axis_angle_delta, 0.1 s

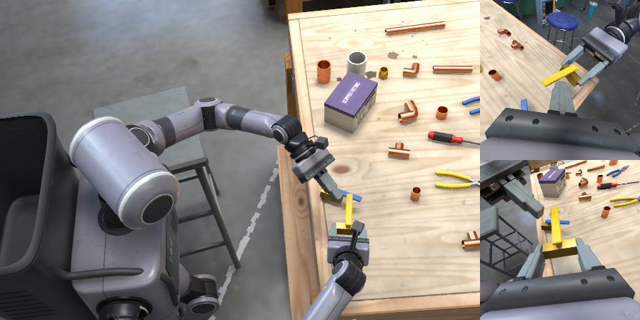R 567 41 122, 17 84 -51, 98 -21 -1, 60. L 550 126 159, 50 -69 -52, -81 -58 -1, 0. Camera 370 -696 1471, -3 59 -80, 99 -8 -10

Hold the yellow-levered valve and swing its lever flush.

right position: 0.0 0.0 0.1; rotation: 0.95 -0.26 0.17 0.2; gripper: 5.0
left position: 2.8 -1.1 -0.6; rotation: 0.30 -0.77 0.57 0.2; gripper: 0.0
